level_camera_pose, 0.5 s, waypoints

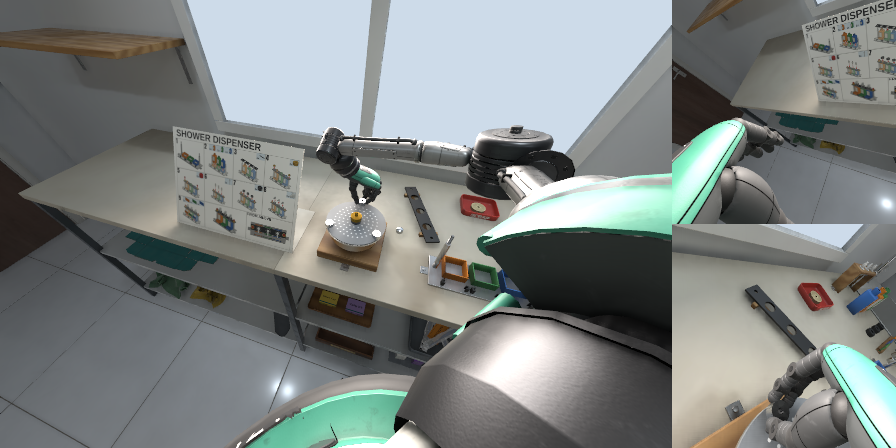R 88 443 526, 0 100 1, 96 0 27, 13, tips 15 30 124, 24 56 126, 7 60 125, -10 43 56, -22 42 51. L -361 163 127, 0 100 0, 53 0 -85, 96, tips 15 12 123, 21 -106 124, 4 -106 125, -13 -107 122, -28 -104 102. Base. Head -32 45. Camera 555, 1 72 69, 100 -2 0
R522611381500600501596500527013t500500500i500500500m500500500r500500500l500500500 L410541282500600500553500415096t500500500i500500500m500500500r500500500l500500500 B500500500 E500500

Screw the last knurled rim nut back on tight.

R522611381500600501578500562019t500497500i500504500m499503500r500499500
